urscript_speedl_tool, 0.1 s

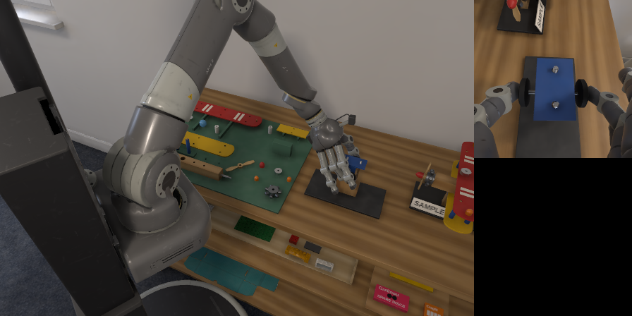R 337 756 786, 60 72 -36, -48 -4 -88, 86, tips 0 -55 176, 30 95 176, 0 54 178, -30 95 176. Base. Camera 1636, -1 67 74, 100 2 0

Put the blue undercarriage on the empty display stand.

speedl(in_tool([-0.028, -0.008, 0.024, 0.00, 0.00, 0.00]), a=5)
rq_move(136)
set_thumb([0.000, 0.000, 0.000])
set_index([0.000, 0.000, 0.000])
set_middle([0.000, 0.000, 0.000])
set_ring([0.000, 0.000, 0.000])
set_base([0.000, 0.000, 0.00])
